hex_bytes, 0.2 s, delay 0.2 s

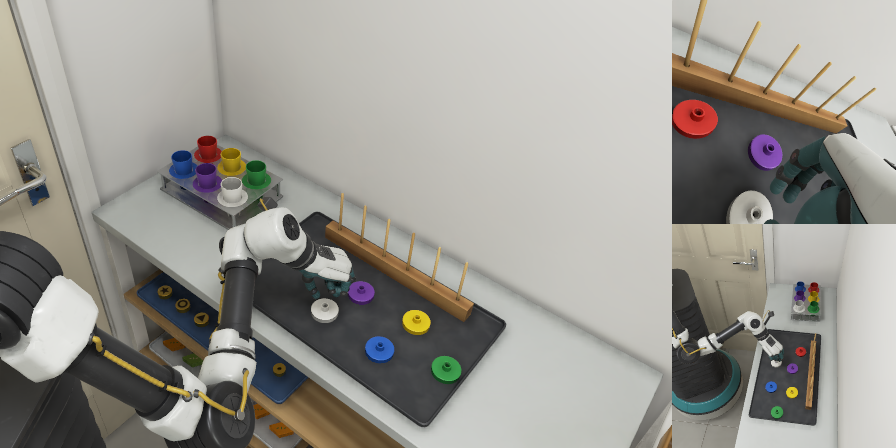R 25 893 788, 0 100 0, 93 0 37, 22, tips 15 28 124, 24 65 125, 6 65 125, -10 40 66, -21 39 59. Base. Camera 1815, 3 67 74, 100 -5 0

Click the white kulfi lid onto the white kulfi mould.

7FF805847800800800C5F800800800800800800800800800800800800800800800800800800
